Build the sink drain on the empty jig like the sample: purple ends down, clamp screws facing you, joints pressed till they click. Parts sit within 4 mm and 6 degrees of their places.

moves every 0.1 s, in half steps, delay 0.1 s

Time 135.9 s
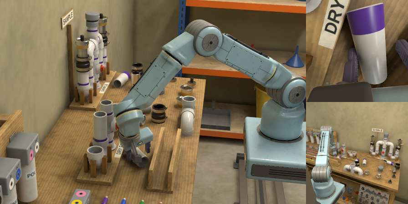C525 R488724613504596529587482546058e542622624

hold
hold
hold
hold
R498496500
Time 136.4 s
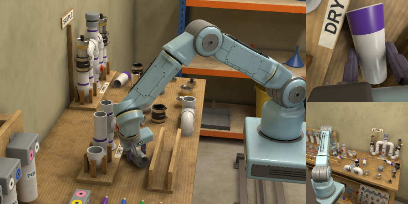C525 R489724613504596529587482546041e542622624

R500470500502500502500
R500438500502498502500
R502412500500498502500e529452517
R500408500499502504500
R504424501492510512500
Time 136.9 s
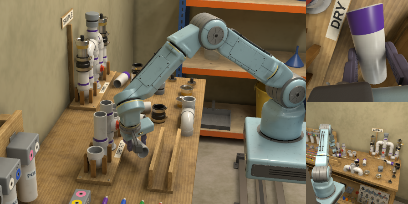C525 R489710613502595530587484547041e548612626

R511450504485516521500
R520468509482518525500
R526476510480518526500
R526482512480520524500
R525488516479520522500
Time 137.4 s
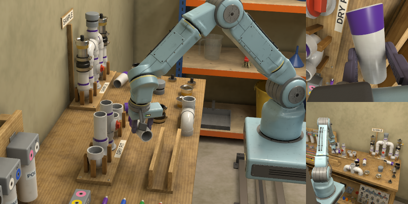C525 R493698615485598516594509533041e561598633

R521490519479520520500
R516486524477522520500
R508486525477522518500
R505486528477522518500
R499486529477522518500
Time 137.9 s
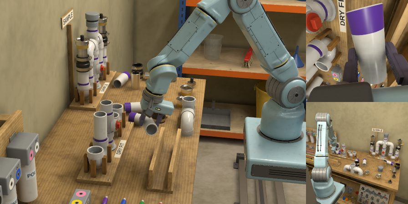C525 R498695621468595500594532509041e570590640

R494486527476522516500
R492486526474520516500
R490486528474522516500
R490486528474522514500
R490488524474522512500
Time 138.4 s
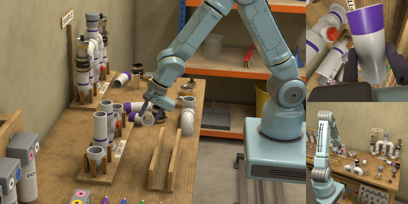C525 R496691629452587487587545480041e573587651

R488486526474522512500
R486486527474520514500
R484488527472520513500
R484486525472522513500
R484486525472522513500
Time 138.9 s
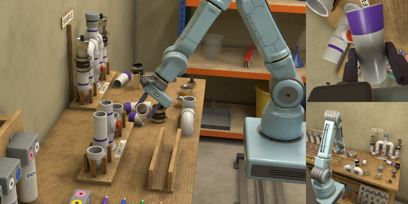C525 R492688636438576478574546451041e573587666

R484488525472520513500e494510552
R480488528471520511500e492512552
R480488526471518511500e492516552
R476486526470518513500
R474488525470518513500
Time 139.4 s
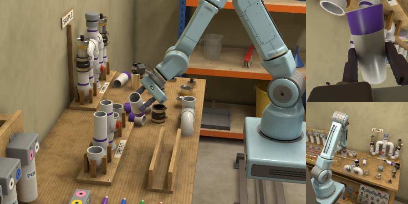C525 R487685643426561473557537427041e571591680

R472488525470518513500
R470488525469518511500
R467488524469516511500e483538566
R465490522470516513500e478550577
R462492525470516515500e477564583
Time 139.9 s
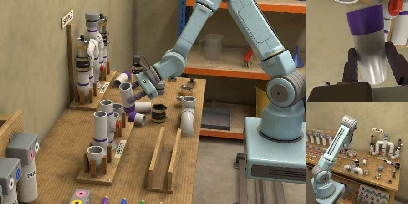C525 R479681649415543471540519410041e567600697

R457496523470514515500e476578587
R459506523474510512500e474578575
R465514520477508510500e474578563
R478522514487504506500e480568548
R489528508e485548529
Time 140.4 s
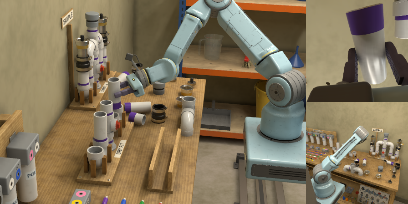C525 R468683655408527472529500404041e560620716

R496520501500500500500e490524512
hold
hold
hold
R502508498500500502500
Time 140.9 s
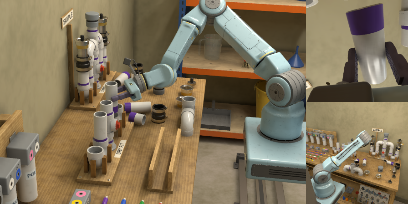C525 R467686656408526472529500404041e559623717

R501514496499500504500
R499516496
R500512498
R500514500
R500518502
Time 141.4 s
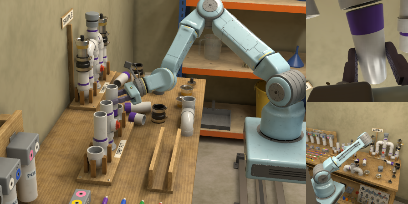C525 R467689655407524472529500404041e557628718

R500518502
R500520500
R500518500502500498500
R498518500
R498520502503500495500
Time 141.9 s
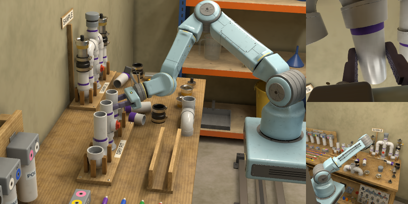C525 R467694655407525472529500404041e555632719

R498526502
R498530502505502493500
R498534502507502491500
hold
hold
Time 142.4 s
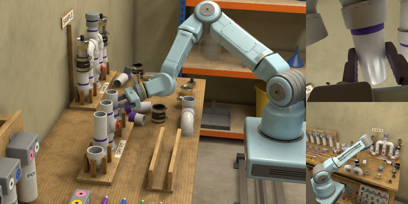C525 R467694655407525472529500404041e555632719

R498520500503500495500
R500510500502500498500
R500504500500500500500
R500500500
hold
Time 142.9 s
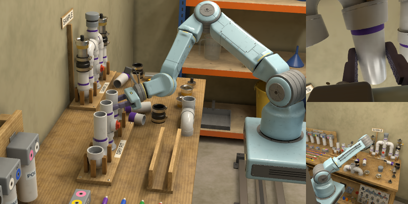C525 R467694655407525472529500404041e555632720

hold
R500500500500500500526
hold
hold
hold
hold
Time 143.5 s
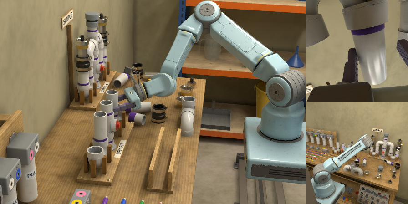C525 R467694655407525472529500404067e555632720

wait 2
R501500504
R520494509502500498500
R550488518503500493500e537456506
R571484525506498485500e557428499
R577490534510498474500
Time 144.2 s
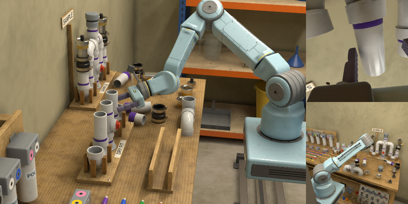C525 R475692658408528472529500404067e563623720

R577496538514498465500
R574500540514498463500
R567502539514498463500
R565504538514498463500
R565502538514496463500
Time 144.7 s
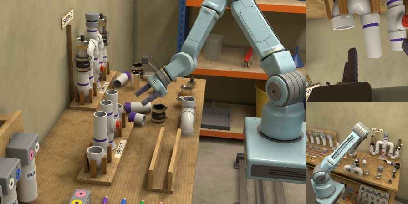C525 R495691669423559476531503405067e581600711

R565502540514496463500
R565502540514496463500
R565502538514496463500
R565502540514496461500
R568504541512498462500
